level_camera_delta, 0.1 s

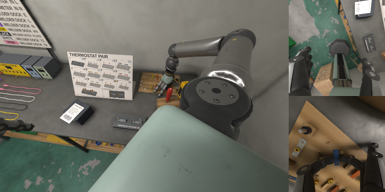R 165 663 589, -2 100 0, -80 -1 -59, 7, tips 0 -14 129, 23 89 140, 0 10 131, -23 95 135. L -336 270 55, 0 100 0, 62 0 79, 126, tips 0 76 145, 23 -74 147, 0 -74 147, -23 -74 147. Base. Head -52 52. Camera 674, 0 79 61, 100 0 0

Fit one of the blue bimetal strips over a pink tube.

R500485500501501499493t500503499i500505496m500495498r500498502 L500500500500500500500 B500500500
